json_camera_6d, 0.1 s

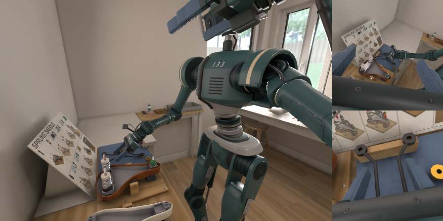R -255 232 804, -74 66 -13, -38 -25 89, 66. L 57 -166 324, -66 14 74, 71 -19 68, 110. Base. Camera 480, -2 -96 -28
{"right": {"position": [-0.255, 0.232, 0.804], "rotation": [-0.558, -0.707, -0.434, -0.380, -0.247, 0.891], "gripper": 0.066}, "left": {"position": [0.057, -0.166, 0.324], "rotation": [-0.233, -0.972, -0.023, 0.711, -0.187, 0.678], "gripper": 0.110}, "base": [0.000, 0.000, 0.000]}

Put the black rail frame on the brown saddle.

{"right": {"position": [-0.257, 0.236, 0.805], "rotation": [-0.557, -0.708, -0.435, -0.381, -0.247, 0.891], "gripper": 0.066}, "left": {"position": [0.057, -0.166, 0.324], "rotation": [-0.233, -0.972, -0.023, 0.712, -0.186, 0.678], "gripper": 0.110}, "base": [0.000, 0.000, 0.000]}
